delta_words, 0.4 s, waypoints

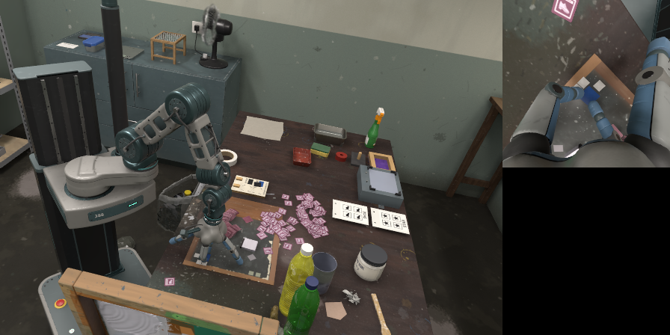R -40 983 877, -8 100 -1, 20 3 98, 18, tips 0 -19 157, 122 0 140, 0 18 157, -119 0 143. Camera 1006, 7 57 82, 99 -12 0

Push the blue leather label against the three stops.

R right 1 down 5 near 10 tipnear 3 tipright 4 open 3t500500500i502500499m500502500r494500496
